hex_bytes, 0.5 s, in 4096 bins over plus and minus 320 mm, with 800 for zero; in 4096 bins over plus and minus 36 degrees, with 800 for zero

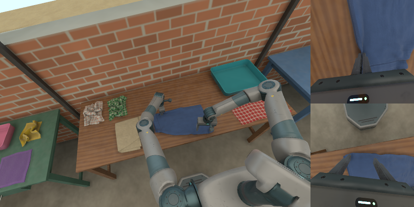R 262 1117 474, 0 100 0, -100 0 10, 90. L -74 1176 676, 0 100 0, 23 0 -97, 4. Base. Camera 1198, -9 83 56, 99 11 0

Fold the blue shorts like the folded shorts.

8008008008008008004BF8067BF7F7800800800FC5800800800
